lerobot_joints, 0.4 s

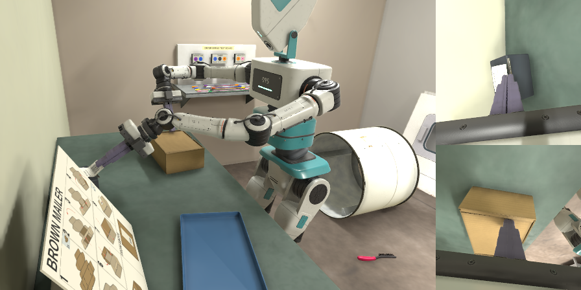R joints 81 56 -77 95 -70 78 -55, 481 -188 99, -1 51 -86, -100 -4 -1, 0. L joints 73 8 -68 51 28 -47 -34, 806 64 96, 83 -11 -55, -55 -11 -83, 0. Torso joints 349. Base. Camera 883 1075 554, -41 -83 -37, -90 43 4
{"right_j1.pos": 81.3, "right_j2.pos": 56.1, "right_j3.pos": -76.9, "right_j4.pos": 94.9, "right_j5.pos": -69.7, "right_j6.pos": 78.0, "right_j7.pos": -55.5, "right_grip.pos": 0, "left_j1.pos": 72.6, "left_j2.pos": 8.1, "left_j3.pos": -68.3, "left_j4.pos": 51.0, "left_j5.pos": 27.9, "left_j6.pos": -47.0, "left_j7.pos": -34.4, "left_grip.pos": 0, "t1.pos": 349.4, "forward.pos": 0.0, "left.pos": 0.0, "turn_left.pos": 0.0}

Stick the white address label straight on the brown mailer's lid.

{"right_j1.pos": 80.9, "right_j2.pos": 55.7, "right_j3.pos": -77.4, "right_j4.pos": 94.7, "right_j5.pos": -70.3, "right_j6.pos": 77.7, "right_j7.pos": -55.4, "right_grip.pos": 0, "left_j1.pos": 74.0, "left_j2.pos": 9.0, "left_j3.pos": -67.6, "left_j4.pos": 54.0, "left_j5.pos": 29.5, "left_j6.pos": -50.7, "left_j7.pos": -35.1, "left_grip.pos": 0, "t1.pos": 348.8, "forward.pos": -0.1, "left.pos": -0.1, "turn_left.pos": 0.0}
